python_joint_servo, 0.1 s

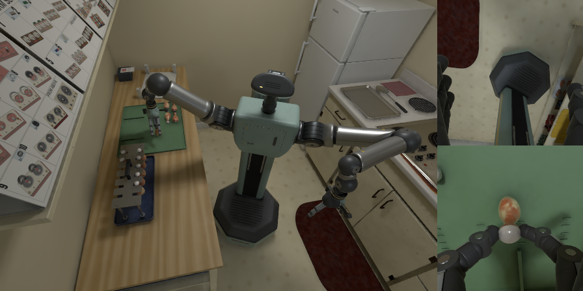R joints 152 42 67 109 49 30 74, -15 -674 103, 0 1 -100, 91 41 0, 18, tips 0 -20 144, 23 96 135, 0 16 146, -23 95 135. L joints 155 67 -140 138 -83 23 -90, 354 340 131, 0 0 -100, 48 -88 -1, 126, tips 0 76 145, 23 -74 147, 0 -74 147, -23 -74 147. Torso joints 673. Base. Camera 953 -29 1106, -66 -16 -74, -24 97 1
right.servo_j([2.661, 0.725, 1.177, 1.910, 0.861, 0.532, 1.287])
right.gripper.move(0.018)
right.move_thumb(0.000, -0.020, 0.144)
right.move_index(0.023, 0.096, 0.135)
right.move_middle(0.000, 0.016, 0.146)
right.move_ring(-0.023, 0.095, 0.135)
left.servo_j([2.708, 1.175, -2.447, 2.402, -1.450, 0.404, -1.568])
left.gripper.move(0.126)
left.move_thumb(0.000, 0.076, 0.145)
left.move_index(0.023, -0.074, 0.147)
left.move_middle(0.000, -0.074, 0.147)
left.move_ring(-0.023, -0.074, 0.147)
torso.move(0.673)
base.move(0.000, 0.000, 0.000)

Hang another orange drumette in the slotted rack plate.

right.gripper.move(0.004)
right.move_thumb(0.000, -0.011, 0.142)
right.move_index(0.023, 0.090, 0.139)
right.move_middle(0.000, 0.005, 0.141)
right.move_ring(-0.023, 0.088, 0.139)
